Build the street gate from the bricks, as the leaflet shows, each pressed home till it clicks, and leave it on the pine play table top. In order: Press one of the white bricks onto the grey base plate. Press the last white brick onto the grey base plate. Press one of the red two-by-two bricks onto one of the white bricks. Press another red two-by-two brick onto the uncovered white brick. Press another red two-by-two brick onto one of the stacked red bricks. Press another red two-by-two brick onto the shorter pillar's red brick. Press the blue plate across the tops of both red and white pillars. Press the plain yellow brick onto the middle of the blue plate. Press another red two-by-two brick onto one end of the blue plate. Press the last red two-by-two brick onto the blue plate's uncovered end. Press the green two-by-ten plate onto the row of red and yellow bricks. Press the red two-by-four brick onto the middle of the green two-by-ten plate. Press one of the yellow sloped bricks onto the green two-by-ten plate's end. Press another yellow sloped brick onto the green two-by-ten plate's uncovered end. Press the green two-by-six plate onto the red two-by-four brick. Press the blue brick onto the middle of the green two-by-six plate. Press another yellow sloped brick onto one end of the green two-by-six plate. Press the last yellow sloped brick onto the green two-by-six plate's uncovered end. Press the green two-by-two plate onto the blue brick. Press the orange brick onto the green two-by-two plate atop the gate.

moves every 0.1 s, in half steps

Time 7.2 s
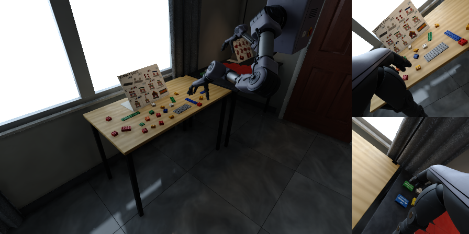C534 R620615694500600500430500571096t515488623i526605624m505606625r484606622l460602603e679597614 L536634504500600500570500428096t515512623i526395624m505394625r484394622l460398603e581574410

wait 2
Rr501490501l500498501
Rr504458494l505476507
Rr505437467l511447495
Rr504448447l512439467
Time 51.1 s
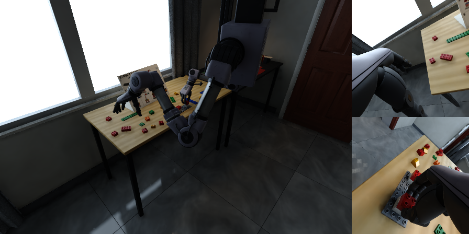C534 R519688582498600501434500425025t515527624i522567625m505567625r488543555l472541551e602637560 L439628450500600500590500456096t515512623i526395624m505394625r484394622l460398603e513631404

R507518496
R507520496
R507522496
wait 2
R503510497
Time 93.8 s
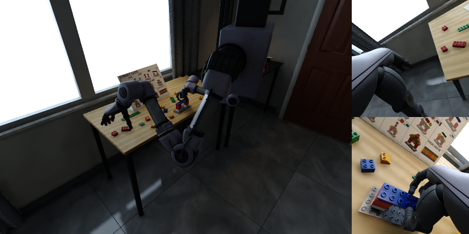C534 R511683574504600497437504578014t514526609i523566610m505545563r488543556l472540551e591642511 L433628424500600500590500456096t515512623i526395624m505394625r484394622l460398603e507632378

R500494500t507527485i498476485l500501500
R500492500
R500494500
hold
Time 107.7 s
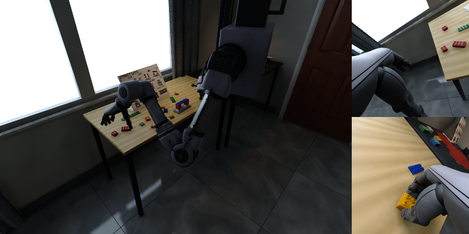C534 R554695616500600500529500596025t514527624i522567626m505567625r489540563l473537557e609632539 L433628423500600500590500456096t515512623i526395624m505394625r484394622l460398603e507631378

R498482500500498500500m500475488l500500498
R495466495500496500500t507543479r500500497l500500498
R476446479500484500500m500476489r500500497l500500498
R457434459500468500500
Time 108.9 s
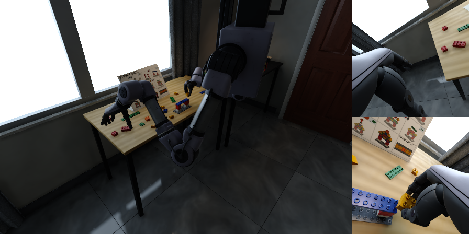C534 R521670584501600500447500585025t514526624i522567626m505566625r488542556l472539551e603639523 L433628423500600500590500456096t515512623i526395624m505394625r484394622l460398603e507632378

R444498448500460502500
R456504457498468500500
R473510474498480500500
R484514487498490500500t508544478i498475490r500501500l500501500
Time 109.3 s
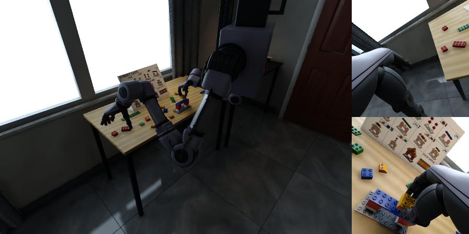C534 R511671575500600500429500570025t514526624i522567626m505566625r488542556l472539551e596642515 L433628423500600500590500456096t515512623i526395624m505394625r484394622l460398603e507632378

R495510495500496500500
hold
hold
R500500500
R500502500500498500500
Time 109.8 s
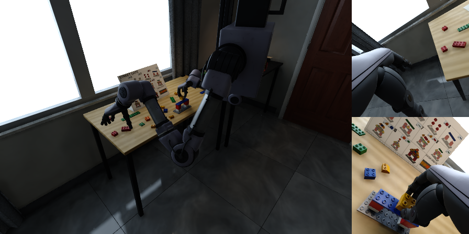C534 R511672574500600500427500569025t515526624i522567626m505566625r488543556l472540551e595642514 L433628424500600500590500456096t515512623i526395624m505394625r484394622l460398603e507631378

R500504500498496500500
R500506502498492500500
R500508502500492500500
R500512500500494500500
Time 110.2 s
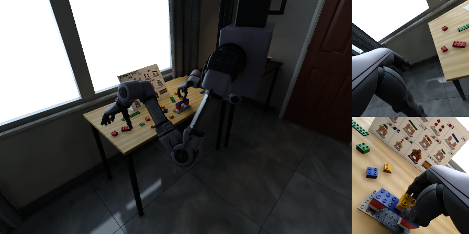C534 R511673574500600500424500565025t515526624i522567626m505566625r488543556l472540551e596641516 L433628424500600500590500456096t515512623i526395624m505394625r484394622l460398603e507631378

R500512500
R500510500
R500508500
R500506500
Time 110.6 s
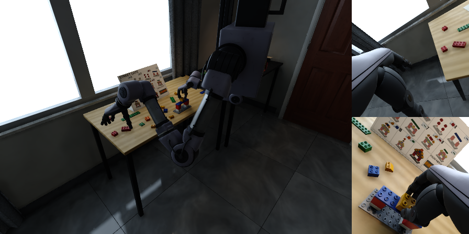C534 R511676574500600500423500564025t515526624i522567626m505566625r488543556l472540551e597641516 L433628424500600500590500456096t515512623i526395624m505394625r484394622l460398603e507631378

R500506500
hold
R500506500
R500508500
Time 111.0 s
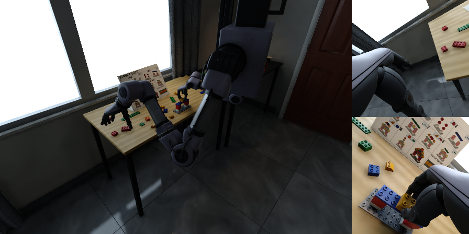C534 R511677574500600500423500564025t515526624i522567626m505566625r488543556l472540551e597641516 L433628424500600500590500456096t515512623i526395624m505394625r484394622l460398603e507631378

R502510500
R503514497
R505518497
R507520496
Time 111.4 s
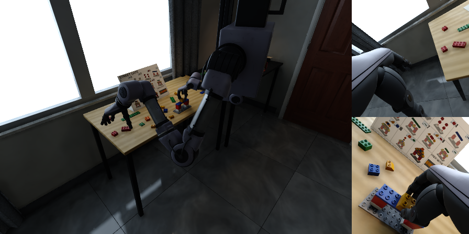C534 R511678574499600500423500564025t515526624i522566626m505566625r488543556l472540551e597641515 L433628424500600500590500456096t515512623i526395624m505394625r484394622l460398603e507631378

R507518496
R507520494
hold
Rt506544478
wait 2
R503508497
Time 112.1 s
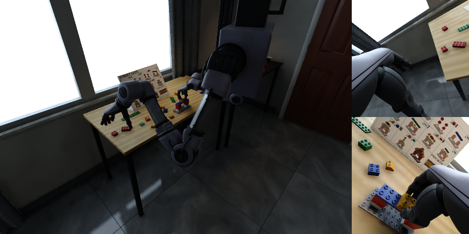C534 R511678574499600500423499564025t515526624i522566626m505566625r488543556l472540551e598641515 L433628424500600500590500456096t515512623i526395624m505394625r484394622l460398603e507631378

R500500500t504535486i498481493m500482492
R500498500t501513497i499493498m500494498
Rt500499500i500501500m500499500
Rm500501500
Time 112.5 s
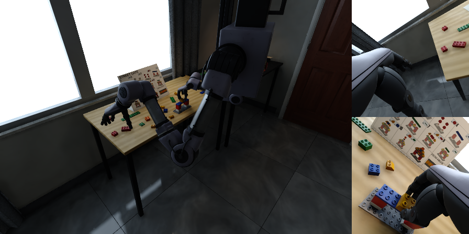C534 R511678574500600500423500564027t514524625i522567626m505566626r488543556l472540551e597642516 L433628424500600500590500456096t515512623i526395624m505394625r484394622l460398603e507632378

Ri500501500
Rt500501500i500501500m500501500
Rt500499500i500503500m500503500
Rt501495499i501506499m500507499r500499503l500499502
Rt501492499i501508499m500509499r500498506l501498505
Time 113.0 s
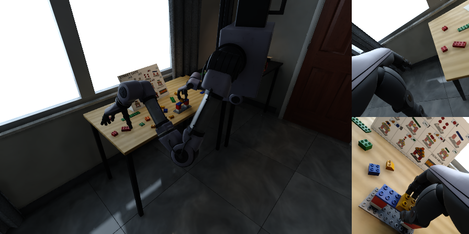C534 R511678574500600500423500564034t515522624i523571626m505570626r488543557l472540551e597641516 L433628424500600500590500456096t515512623i526395624m505394625r484394622l460398603e507631378

Rt500494500i501506500m500506500r500497507l501498506
Rt500498500i500503500r500499506l500499505
Rr500499504l500500504
R500498500t500499500i500501500m500502500
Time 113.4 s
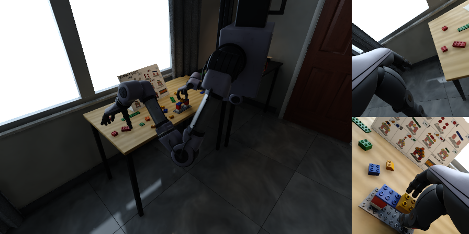C534 R511678574500600500423500564045t515517624i523577625m505576625r489540564l473538558e597641516 L433628424500600500590500456096t515512623i526395624m505394625r484394622l460398603e507631378

R500484500t500495500i500505500m500505500
R496464501m500506500r500500501
R482440509500508500500i500504500
R464430519500518500500
